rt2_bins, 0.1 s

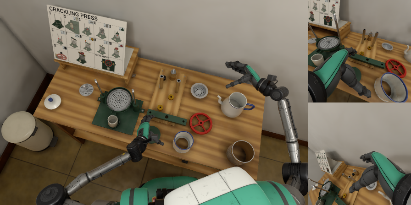R 589 -217 324, 16 89 -43, 98 -18 1, 96, tips 15 -12 123, 21 106 124, 4 106 125, -13 107 122, -28 104 102. L 399 112 144, 14 -62 -77, -96 -28 5, 96, tips 15 26 115, 21 -120 115, 4 -121 117, -13 -120 113, -29 -117 92. Base. Camera 92 147 1202, 39 -2 -92, -5 -100 0

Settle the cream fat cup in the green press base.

0 128 128 128 128 128 128 0 128 128 128 128 128 128 128 128 128 128 128 128 128 128 128 133 147 127 131 129 136 0 128 128 128 128 128 128 128 128 128 128 128 128 128 128 128 128 128 128
